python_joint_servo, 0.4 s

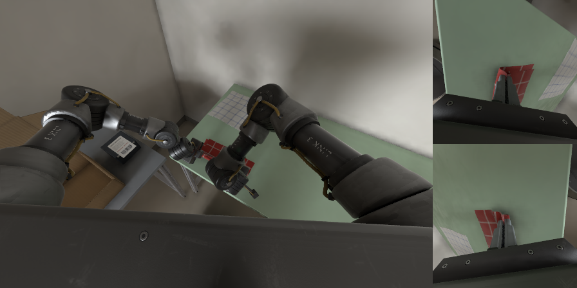R joints 79 -18 -140 109 -78 -34 167, 377 -100 827, 42 -24 -88, -76 43 -48, 3. L joints 74 24 -122 105 -30 -43 34, 493 104 828, 42 -25 -87, 76 -43 49, 3. Torso joints 833. Base. Head 3 58. Camera 119 4 1515, 53 3 -85, 5 -100 0
right.servo_j([1.376, -0.308, -2.452, 1.905, -1.369, -0.601, 2.922])
right.gripper.move(0.003)
left.servo_j([1.296, 0.412, -2.127, 1.832, -0.516, -0.743, 0.596])
left.gripper.move(0.003)
torso.move(0.833)
base.move(0.000, 0.000, 0.000)
head.move(0.051, 1.012)

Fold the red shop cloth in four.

right.servo_j([1.378, -0.321, -2.451, 1.924, -1.390, -0.602, 2.960])
right.gripper.move(0.023)
left.servo_j([1.305, 0.413, -2.124, 1.845, -0.541, -0.748, 0.614])
left.gripper.move(0.024)
head.move(0.048, 1.012)
